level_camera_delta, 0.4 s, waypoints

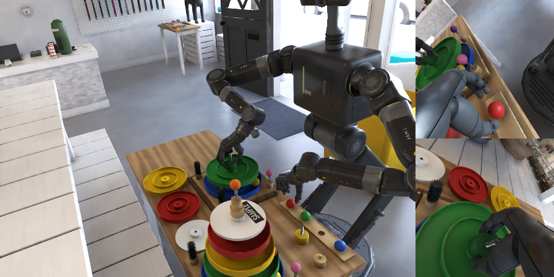R 22 728 1103, 0 100 0, -99 0 -11, 40, tips 16 18 125, 24 73 125, 6 74 125, -10 43 56, -22 42 51. L 231 783 939, 0 100 0, 40 0 -92, 47, tips 15 -16 124, 24 -78 125, 6 -78 125, -10 -40 66, -21 -39 59. Base. Camera 845, -5 48 88, 99 10 0

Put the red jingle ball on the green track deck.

R500501502501401499507t499497500i500504500m500504500r500500500l500500500 L500500501500500500501t500500500i500500500m500500500r500500500l500500500 B500500500
